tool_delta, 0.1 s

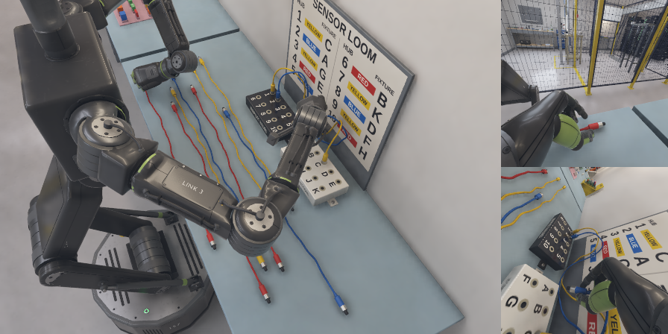R 185 777 746, 45 86 24, -24 -15 96, 2, tips 15 35 124, 16 58 125, 6 45 63, -10 43 56, -22 41 51. L -367 855 1042, -35 74 58, 90 9 43, 12, tips 15 -28 124, 15 -66 125, 6 -44 74, -10 -40 66, -22 -40 59. Base. Camera 896, 0 79 61, 100 0 0

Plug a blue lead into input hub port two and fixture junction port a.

R504498509501493483498t501513496i502486495m500500500r500500500l501499500 L500500500500500500501t500500500i500500500m500500500r500500500l500500499 B500500500
